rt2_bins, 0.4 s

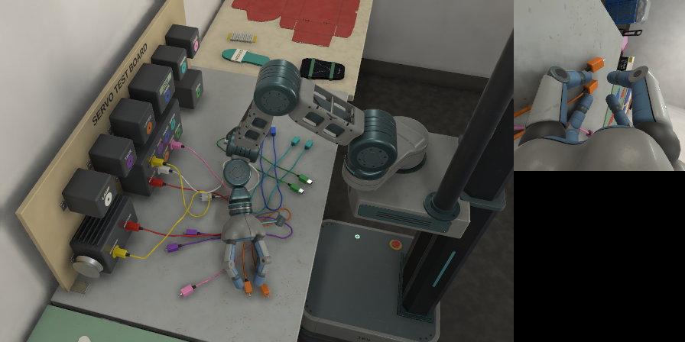R 373 440 853, -32 78 -53, 52 62 60, 44, tips 0 -31 158, 31 0 158, 0 31 157, -31 0 157. Base. Camera 223 992 1932, 15 -63 -76, -97 -24 1

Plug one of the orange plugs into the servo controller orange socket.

0 130 130 128 129 129 137 187 128 130 128 126 128 128 128 126 128 130 128 128 128 128 128
